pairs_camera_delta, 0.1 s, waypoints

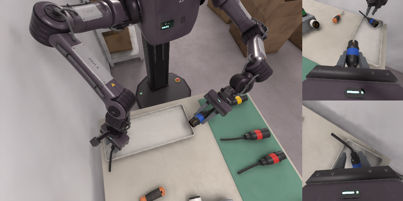R -164 194 698, -26 65 72, -76 -60 27, 40. L 212 75 707, -66 68 33, -55 -73 40, 35. Camera 757, -7 -48 -87

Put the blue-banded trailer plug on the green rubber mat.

R: position x=+12 y=-32 z=-35 rotation rx=+0.0 ry=+0.6 rz=-0.4 | L: position x=+50 y=+4 z=+3 rotation rx=-0.3 ry=+1.9 rz=+3.0 grip=-35
